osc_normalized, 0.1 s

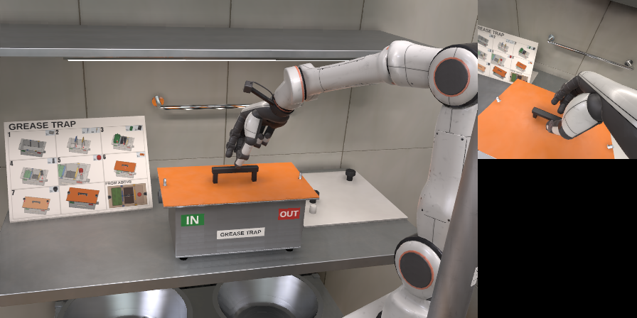R 642 53 260, 13 34 -93, 92 -38 -1, 34, tips 21 35 179, 33 100 181, 8 82 172, -14 57 94, -31 56 84. Base. Camera -352 786 761, 74 -55 -38, -58 -81 5

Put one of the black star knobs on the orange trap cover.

[0.000, 0.000, 0.000, 0.000, 0.000, 0.000, -0.27, -0.001, -0.077, -0.022, -0.030, 0.061, -0.016, 0.005, -0.013, -0.127, 0.000, 0.000, 0.000, 0.000, 0.000, 0.000, 0.000, 0.000, 0.000]
